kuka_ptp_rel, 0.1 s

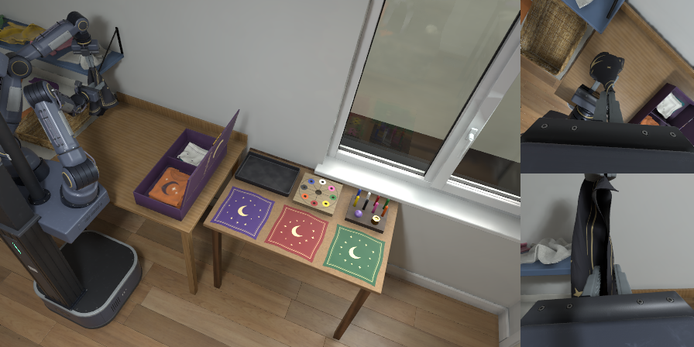R joints -70 58 -34 102 53 -49 -21, 572 108 386, 100 8 -4, 8 -100 1, 22. L joints -30 40 -9 40 -19 104 52, 550 103 512, 8 7 -99, 56 -83 -1, 2. Torso joints 571. Base. Camera -639 -1207 1564, 64 21 -74, 39 -92 7

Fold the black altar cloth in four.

R: PTP_REL {A1 0.16, A2 0.41, A3 0.18, A4 0.16, A5 -0.22, A6 -0.41, A7 0.55}
L: GRIP(0.0)
